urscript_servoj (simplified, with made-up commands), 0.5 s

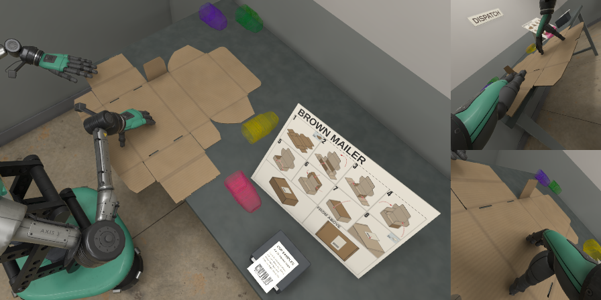R joints 44 38 -64 114 25 -71 49, 447 -39 838, -2 1 -100, 94 34 -1, 96, tips 15 -12 123, 21 106 124, 4 106 126, -13 107 122, -28 104 102. L joints -24 40 16 111 96 -49 -67, 392 291 822, 29 -29 -91, -64 65 -41, 29, tips 56 -104 74, 27 -144 97, 5 -153 102, -18 -145 98, -40 -122 87. Torso joints 279. Base. Camera 304 -692 1794, 32 37 -87, 78 -62 2
right: servoj([0.7627, 0.6558, -1.1165, 1.9971, 0.4374, -1.2374, 0.8491])
right: rq_move(0)
right: set_thumb([0.015, -0.012, 0.123])
right: set_index([0.021, 0.106, 0.124])
right: set_middle([0.004, 0.106, 0.126])
right: set_ring([-0.013, 0.107, 0.122])
right: set_little([-0.028, 0.104, 0.102])
left: servoj([-0.4208, 0.7006, 0.2811, 1.9326, 1.6822, -0.8468, -1.1656])
left: rq_move(177)
left: set_thumb([0.056, -0.104, 0.074])
left: set_index([0.027, -0.144, 0.097])
left: set_middle([0.005, -0.153, 0.102])
left: set_ring([-0.018, -0.145, 0.098])
left: set_little([-0.040, -0.122, 0.087])
set_torso([0.279])
set_base([0.000, 0.000, 0.0000])

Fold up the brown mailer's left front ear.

right: servoj([0.7691, 0.6425, -1.1203, 1.9609, 0.4777, -1.2406, 0.8260])
right: rq_move(1)
right: set_middle([0.005, 0.114, 0.124])
left: servoj([-0.6717, 0.4736, 0.4094, 1.9474, 1.7835, -0.8837, -1.4805])
left: set_index([0.027, -0.143, 0.097])
left: set_ring([-0.018, -0.144, 0.097])
left: set_little([-0.040, -0.123, 0.085])
set_base([0.000, 0.000, 0.0003])
